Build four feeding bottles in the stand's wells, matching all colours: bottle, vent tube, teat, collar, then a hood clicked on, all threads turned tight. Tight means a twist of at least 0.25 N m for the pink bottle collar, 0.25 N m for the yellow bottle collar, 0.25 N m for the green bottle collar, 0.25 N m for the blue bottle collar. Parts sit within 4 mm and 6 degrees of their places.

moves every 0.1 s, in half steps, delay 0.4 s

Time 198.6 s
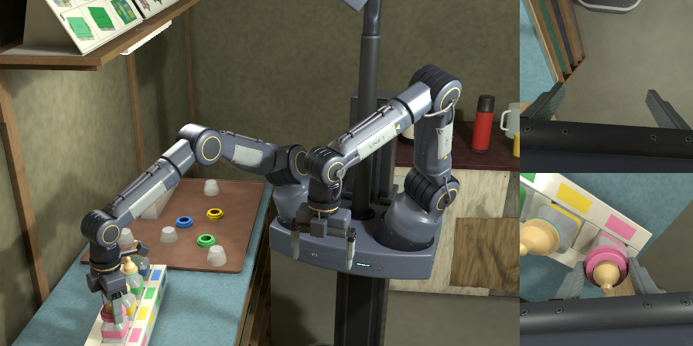C524 R412717528500600500547500412057e463631582 L533680525500600500593500464110e596593563

R505500503500568500500
R505500503502548500500
R505500503502534500500
R505500503502528500500
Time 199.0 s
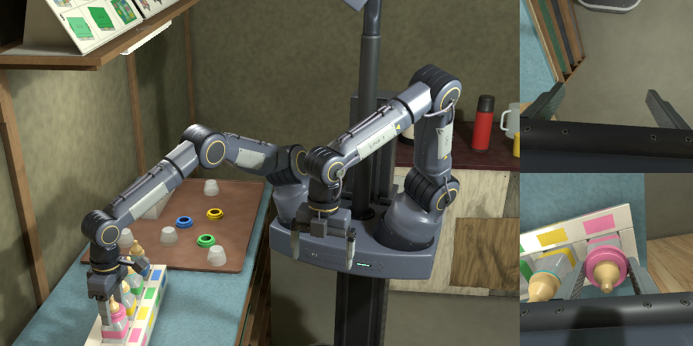C524 R412717528500600500471500404057e465631579 L533680525500600500593500464110e596593563

R505500503502528498500
R505500503502528498500
R505500503502528500500
R505500503502526500500
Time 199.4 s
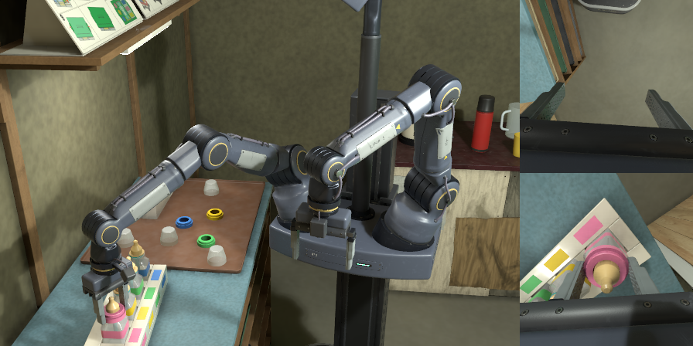C524 R412718528499600500436499423057e467631578 L533680525500600500593500464110e596593563

R505500503502526500500
R505500503502528498500
R505500503502528498500
R505500503502528500500
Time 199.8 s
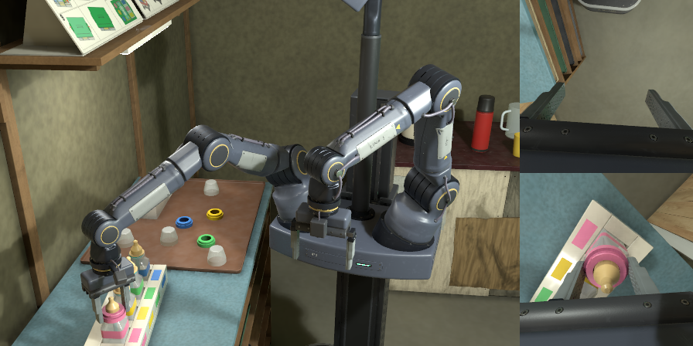C524 R412718528499600500421499438057e468631577 L533680525500600500593500464110e596593563

R505500503502528500500
R507500503502528498500
R507500503500528498500
R502498502500492500500
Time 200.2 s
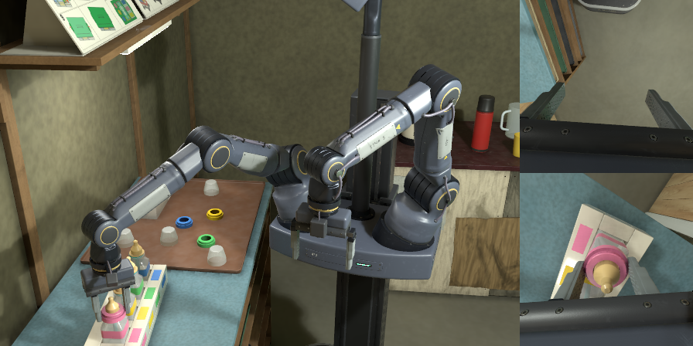C524 R412718528499600500411499454057e468631576 L533680525500600500593500464110e596593563

hold
hold
hold
hold
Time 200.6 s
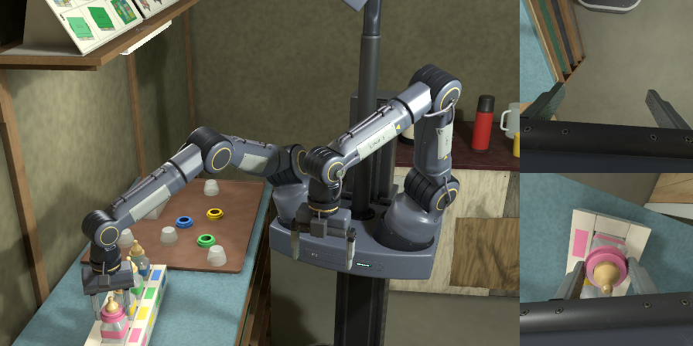C524 R411718528499600500404499473057e469632576 L533680525500600500593500464110e596593563

R502498502500500502516
hold
hold
hold
hold
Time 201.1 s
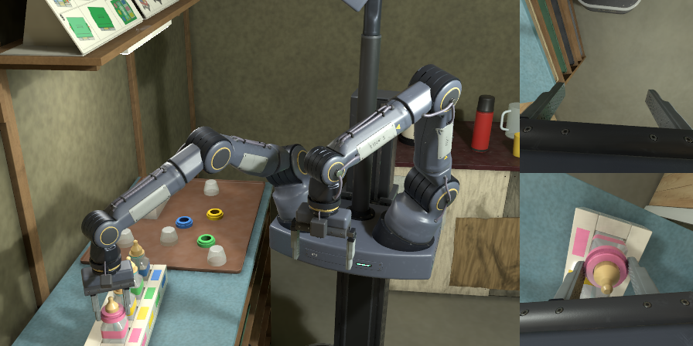C524 R412718528499600500406499466056e468632576 L533680525500600500593500464110e596593563

hold
R502486502500498500500
R503464504
R506440513500496500500
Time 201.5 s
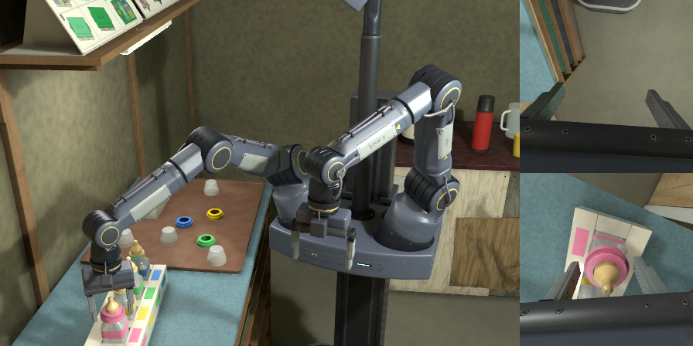C524 R411718528499600500406499466072e469632576 L533680525500600500593500464110e596593563

R513424532500490500500
R519424558500480500500
R524442581500472500500
R527462597500466500500
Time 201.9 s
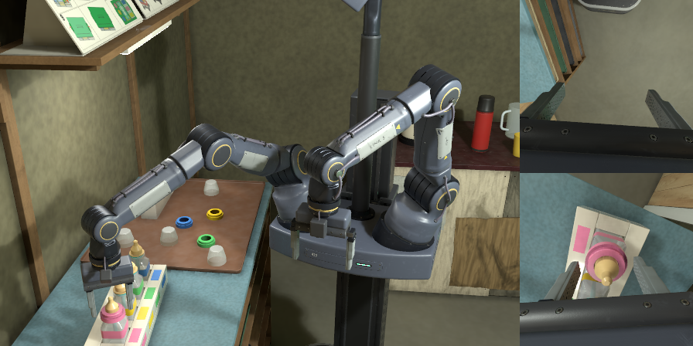C524 R411715529499600500406499465072e469630577 L533680525500600500593500464110e596593563

R528478603500464500500
R528490603502464500500
R530500605502462500500
R530506605502462500500
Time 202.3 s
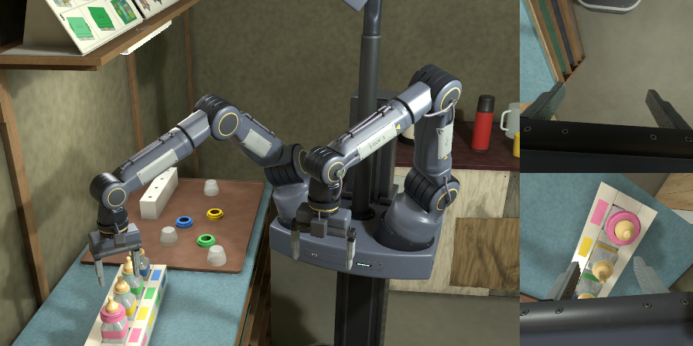C524 R415699543498600500413499450072e473615586 L533680525500600500593500464110e596593563

R530510605502462500500
R530512605500464498500
R530514603500464498500
R530518605502462500500
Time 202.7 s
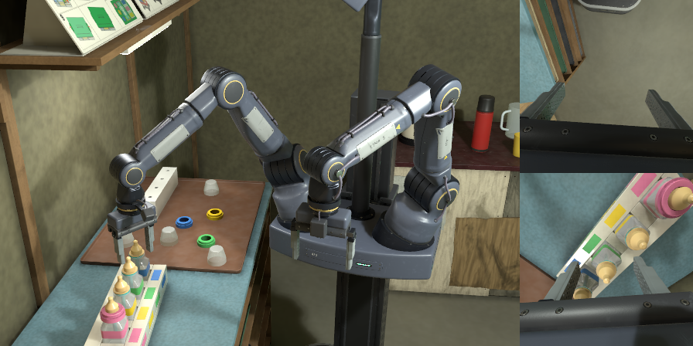C524 R421698565498600500431499428072e477601603 L533680525500600500593500464110e596593563

R527520601502464500500
R528522603502464500500
R529522601500464500500
R530522603500462500500
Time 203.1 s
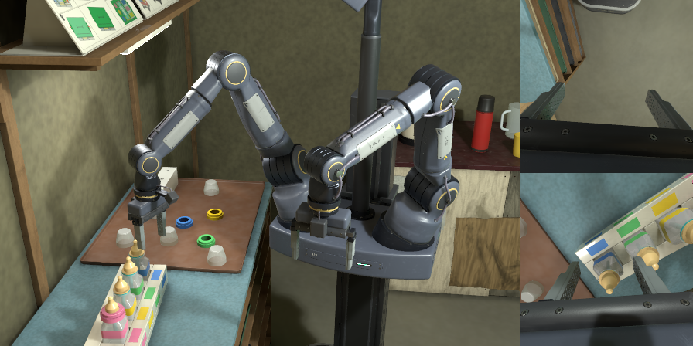C524 R426701584499600499450499413072e479594619 L533680525500600500593500464110e595593563

R527520601502462500500
R528522603502462500500
R527522599500464500500
R530524603500464500500
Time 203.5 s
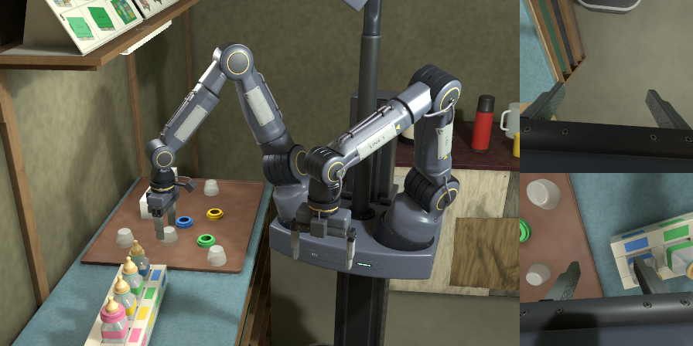C524 R433707609499600499479499402072e482591631 L533680525500600500593500464110e595593563

R529522601502462500500
R527522599502462500500
R528522603502462500500
R527522601500462502500
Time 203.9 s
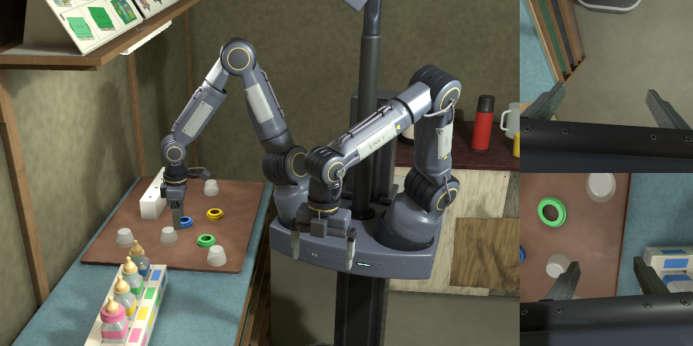C524 R438711628500600499503499400072e484590639 L533680525500600500593500464110e595593563

R530524603500462502500
R530524603502462500500
R527522601502462500500
R528524603502460500500
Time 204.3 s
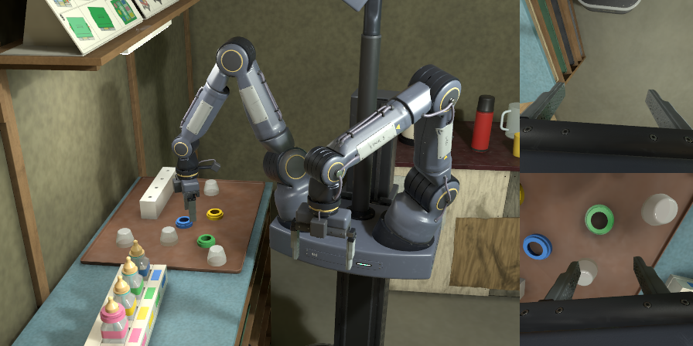C524 R444717652500600500533500406072e483591641 L533680525500600500593500464110e595593563

R528524603502462500500
R529528601500466500500
R529534597500472500500
R525540583500480500500
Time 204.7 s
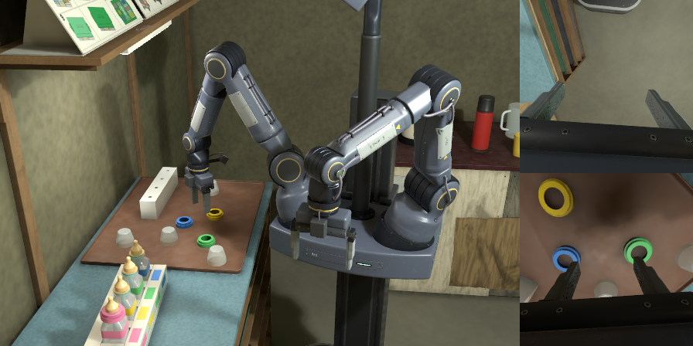C524 R450722674500600500558500418072e476595643 L533680525500600500593500464110e595593563

R516540550500490502500
R510532523502496502500
R505516507
hold
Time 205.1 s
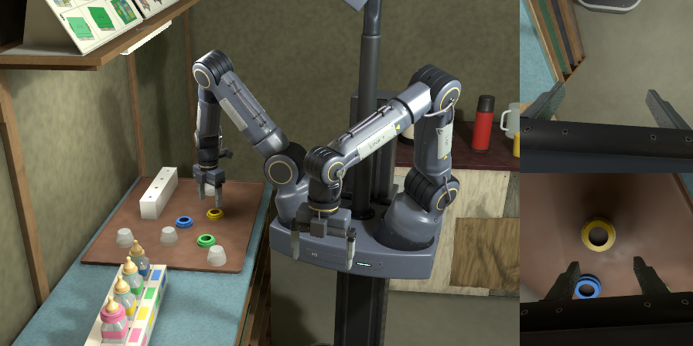C524 R455730695500600500575500434072e466603654 L533680525500600500593500464110e595593563

hold
hold
R502498502
R504508501
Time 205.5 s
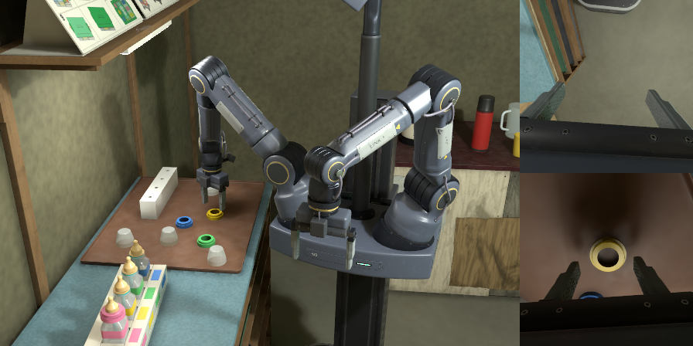C524 R456735700499600500577501436072e462609661 L533680525500600500593500464110e595593563

R506528499
R506542497
R504540499
R502528502500502500500
R502514500
R502502500500500500500
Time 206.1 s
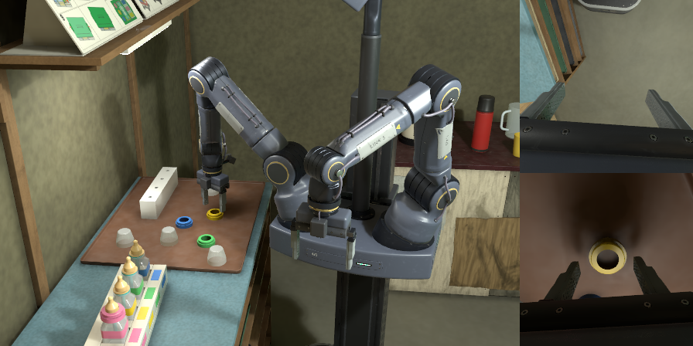C524 R457738700500600500577500436072e461611662 L533680525500600500593500464110e595593563

hold
hold
R500498502500500500474
hold
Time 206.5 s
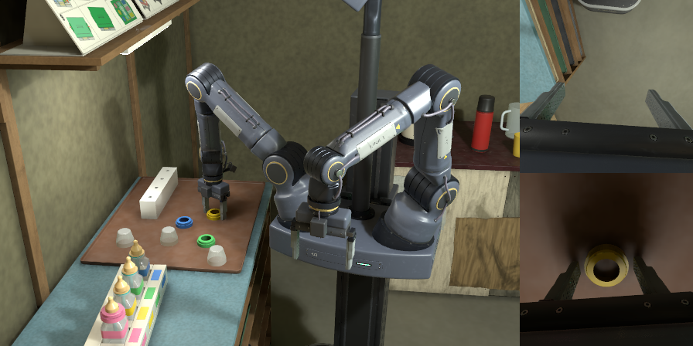C524 R457745700500600500576500435072e459616666 L533680526500600500593500464110e595593563

hold
hold
hold
hold
hold
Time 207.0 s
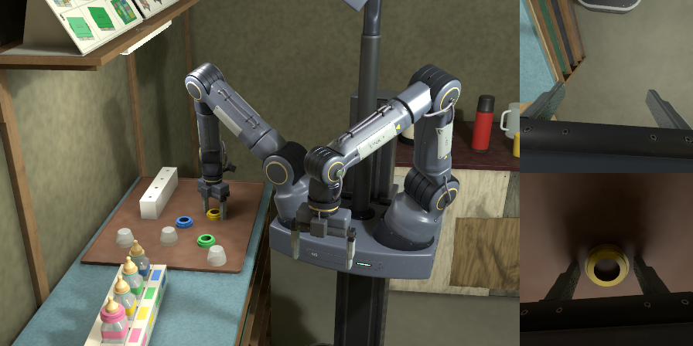C524 R457745700500600500577500436072e459616666 L533680525500600500593500464110e595593563

hold
R502490498
R501468494
R497446478500494500500
R487434451500484500500
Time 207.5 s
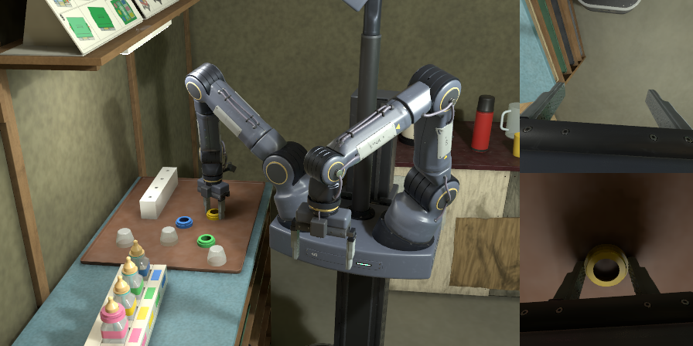C524 R457745700500600500576500436057e459616666 L533680525500600500593500464110e595593563

R481438430500474500500
R478448420500468500500
R480460420498464500500
R478464418498462500500
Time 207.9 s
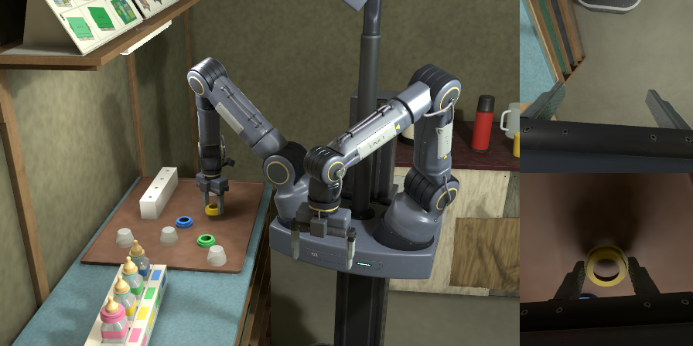C524 R456737696500600500578500438057e461611661 L533680526500600500593500464110e595593563

R478468418500462500500
R478470418500464500500
R478472418500464500500
R475474417500462500500
